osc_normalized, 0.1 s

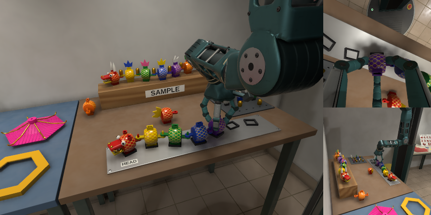R 223 -163 836, -1 0 -100, 55 83 0, 45, tips 0 -31 152, 27 15 152, -26 15 152. Base. Camera -40 331 1187, 65 -60 -47, -70 -72 -5

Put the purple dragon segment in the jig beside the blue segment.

[-0.002, 0.002, -0.005, 0.000, 0.000, 0.000, 0.60, 0.000, 0.000, 0.000, 0.000, 0.006, 0.004, 0.000, 0.000, 0.000, 0.000, 0.000, 0.000]
